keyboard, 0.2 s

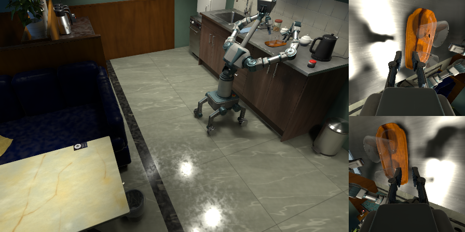R 1170 904 2335, -5 86 50, 29 49 -82, 26. L 1092 904 2553, 30 85 -43, 30 -51 -81, 26. Base. Camera 1207, 0 64 77, 100 0 0

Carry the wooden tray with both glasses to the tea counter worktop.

R> d4 r19 s10 i1 e1 l3 L> a4 r19 w11 i1 q2 l2
